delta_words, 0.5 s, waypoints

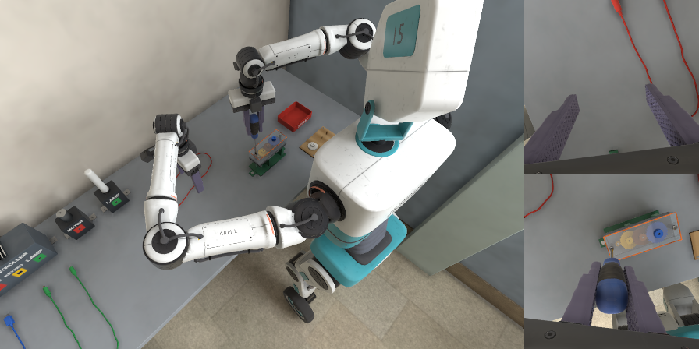R -39 752 644, 0 100 0, 95 0 31, 29. L -244 821 494, -1 100 0, -67 0 75, 87. Base. Camera 1006, -1 85 53, 100 2 0

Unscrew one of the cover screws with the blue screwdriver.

R down 3 away 1 ccw 66 close 29 L left 1 down 1 B500500500
